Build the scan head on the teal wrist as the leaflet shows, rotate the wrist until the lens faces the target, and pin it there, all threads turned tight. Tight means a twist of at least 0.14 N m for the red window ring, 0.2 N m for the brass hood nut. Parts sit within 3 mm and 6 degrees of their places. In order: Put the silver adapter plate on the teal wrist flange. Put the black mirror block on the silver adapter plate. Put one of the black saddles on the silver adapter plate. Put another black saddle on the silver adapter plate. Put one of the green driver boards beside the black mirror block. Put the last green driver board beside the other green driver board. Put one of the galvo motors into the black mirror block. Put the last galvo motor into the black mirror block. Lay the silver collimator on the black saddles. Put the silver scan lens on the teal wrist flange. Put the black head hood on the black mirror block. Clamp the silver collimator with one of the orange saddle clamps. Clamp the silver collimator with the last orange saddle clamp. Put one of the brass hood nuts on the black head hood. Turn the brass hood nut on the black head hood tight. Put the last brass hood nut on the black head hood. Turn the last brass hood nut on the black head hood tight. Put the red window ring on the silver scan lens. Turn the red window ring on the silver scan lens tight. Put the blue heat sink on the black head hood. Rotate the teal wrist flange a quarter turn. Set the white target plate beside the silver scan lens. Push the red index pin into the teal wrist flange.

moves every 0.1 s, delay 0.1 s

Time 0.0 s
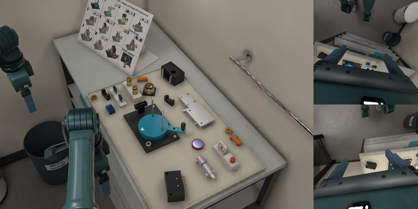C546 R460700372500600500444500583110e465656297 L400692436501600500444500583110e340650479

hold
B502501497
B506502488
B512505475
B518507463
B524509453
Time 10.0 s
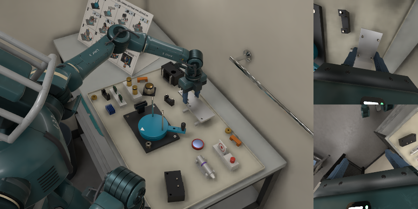C546 R486700333500600500512500599110e441656273 L537760507501600501586499550049e464686509

L496455491499529500500
L495462489499535500500
L493467486500538500500
L491470483500540500500
L489474481500541501500
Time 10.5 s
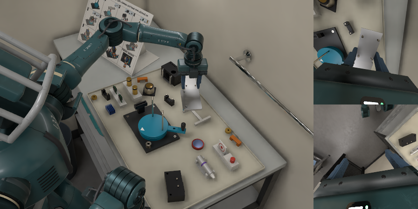C546 R486700333499600500512500599110e441656273 L535740502501600501600499498049e459682511

L488479479500542501500
L487483476499543500500
L486487475499542500500e494497503
L485491474500542501500e495496502
L485494473500543501500e497497501
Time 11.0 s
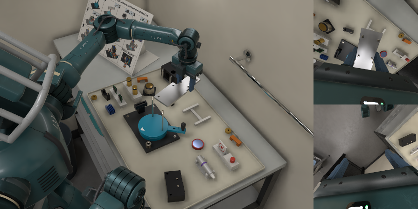C546 R486700333500600500511500599110e441656273 L527729489502600501562500421049e455679513

L484497473499543501500e498500501
L484498473499542501500e498500501
L484499473500542501500e500499500
L484499472500542500500e501499499
L483499471499542501500e502500499
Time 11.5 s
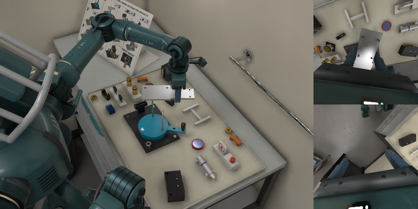C546 R486700333500600500512500599110e441656273 L518728474501600501485501401049e454679514

L482500470500541501500e503497498
L482502469500539501500
L483502469500536501500
L484504473500530501500
L487506478500522500500
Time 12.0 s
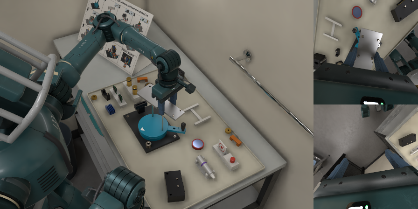C546 R486700333500600500512500599110e441656273 L509729457501600500422501437049e457678512

L491508486500513500500
L495507492500506501500
L498504497500502501500
hold
hold
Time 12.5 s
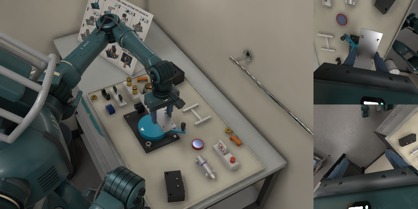C546 R486700333500600500512500599110e441656273 L505733452501600500412501452049e459679511

hold
L500499500
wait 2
L499500500
L498502501
L498504502
L499504502
L499503500
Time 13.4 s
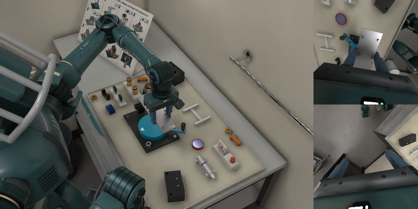C546 R486700333500600500512500599110e441656273 L505734452501600500412501452049e458679512

L499503500
L500504500
L500504500
L500503500
L500504499
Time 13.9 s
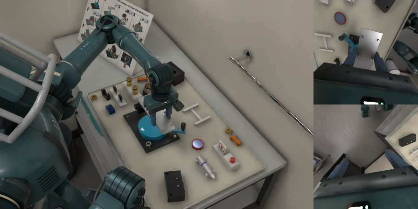C546 R486700333500600500512500599110e441656273 L505736452501600500412501452049e458680512

L500503500
hold
L500500500
hold
hold
L500504499
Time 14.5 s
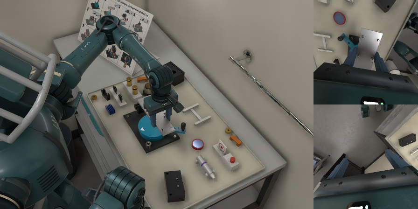C546 R486700333500600500512500599110e441656273 L505738452501600500412501452049e458680512

L500510499
L500518500
L500523500
L500526500e503505499
L500526500e504503498
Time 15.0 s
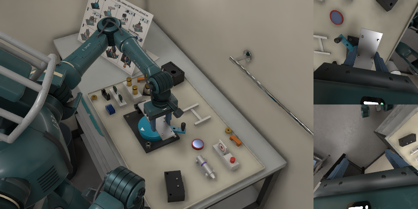C546 R486700333500600500512500599110e441656273 L505747452501600500412501452049e459683511

L500524500
L500522500
L500520500
L500517500
L500513500
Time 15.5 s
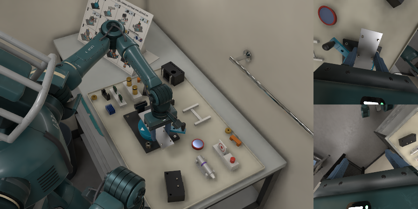C546 R486700333500600500512500599110e441656273 L505760452501600500412501452049e461686511

L500510500
L500506500
L500503500
hold
hold
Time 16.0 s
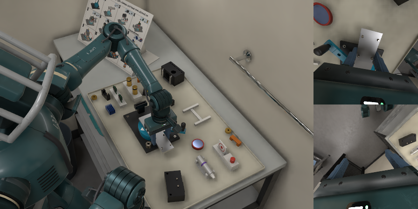C546 R486700333500600500512500599110e441656273 L505764452501600500412501452049e462687510

hold
L500500500500500500510
hold
hold
hold
L500499500
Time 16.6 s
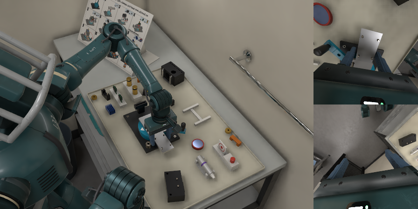C546 R486700333500600500512500599110e441656273 L505764452501600500412501452059e462687510

L500496500
L500489500
L500482500
L500472501
L502459503e493488503
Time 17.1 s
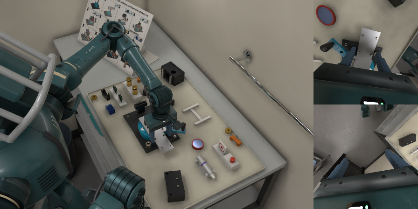C546 R486700333500600500512500599110e441656273 L505756453501600500412501452059e460685511

L504449510500499500500e489485504
L508445520
L513453533500498500519
L518467547500497501500
L521485557500497501500
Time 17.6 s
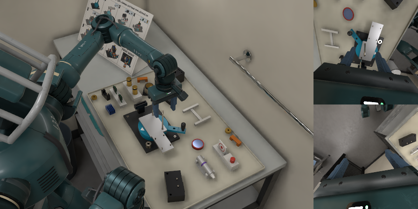C546 R486700333500600500511500599110e441656273 L510731467501600499414501449068e452681515

L522501560501498500500
L522511561501497500500
L522515561501497500500e496503502
L523516561501497500500e503500499
L523516562501497500500e507501497
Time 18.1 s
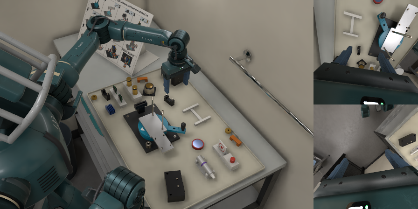C546 R486700333500600500511500599110e441656273 L522735500500600499417500445078e449684517

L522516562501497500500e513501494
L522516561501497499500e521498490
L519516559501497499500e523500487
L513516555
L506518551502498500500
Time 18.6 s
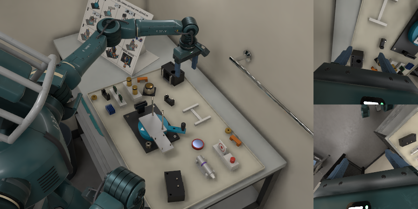C546 R486700333500600500512500599110e441656273 L532743531500600498419499441078e460685511

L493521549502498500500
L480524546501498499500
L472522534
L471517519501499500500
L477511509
